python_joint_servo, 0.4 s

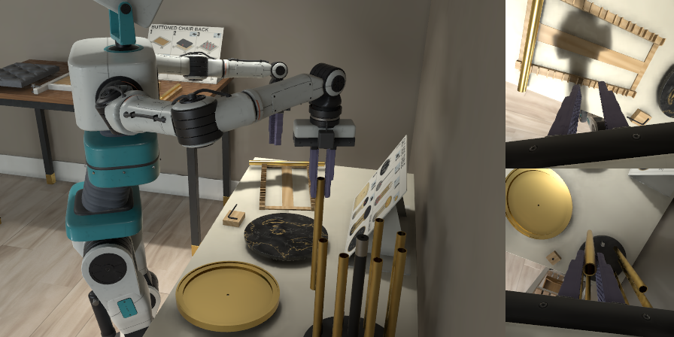R joints 115 65 -107 87 -80 96 124, 471 -423 360, 0 0 -100, 98 -22 0, 19. L joints 72 34 -67 38 84 -90 13, 585 348 167, -8 -23 -97, 22 -95 20, 30. Torso joints 401. Base. Camera 62 -1467 930, 21 88 -42, 97 -23 0
right.servo_j([2.011, 1.134, -1.873, 1.526, -1.392, 1.679, 2.164])
right.gripper.move(0.019)
left.servo_j([1.250, 0.586, -1.168, 0.658, 1.467, -1.572, 0.235])
left.gripper.move(0.030)
torso.move(0.401)
base.move(0.000, 0.000, 0.000)

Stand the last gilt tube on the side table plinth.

right.servo_j([1.998, 1.233, -1.873, 1.403, -1.456, 1.696, 1.946])
right.gripper.move(0.000)
left.servo_j([1.173, 0.696, -1.290, 0.783, 1.322, -1.279, 0.002])
